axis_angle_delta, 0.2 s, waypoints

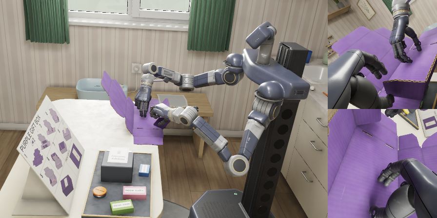R 540 -176 857, 1 0 -100, 40 92 0, 49, tips 15 15 124, 24 79 125, 6 79 125, -10 40 66, -21 39 60. L 514 14 912, 29 -48 -83, -47 68 -56, 39, tips 15 -20 124, 24 -74 125, 7 -74 126, -10 -40 66, -22 -40 59. Base. Camera 865 1623 1747, -21 -88 -43, -98 20 7

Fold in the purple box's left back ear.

right position: -0.1 0.1 -1.6; rotation: 0.70 0.62 -0.36 0.9; gripper: 3.4; thumb: 0.3 0.9 0.0; index: -0.1 0.0 0.0; middle: 0.0 -0.1 0.1; ring: 0.0 0.0 0.0; little: 0.0 0.0 0.0
left position: 2.2 1.8 -0.3; rotation: -0.06 0.76 0.65 8.7; gripper: 3.9; thumb: 0.0 0.0 0.0; index: 0.0 0.0 0.0; middle: 0.0 0.0 0.0; ring: 0.0 0.0 0.1; little: 0.0 0.0 0.0
base: 0.0 0.0 0.0
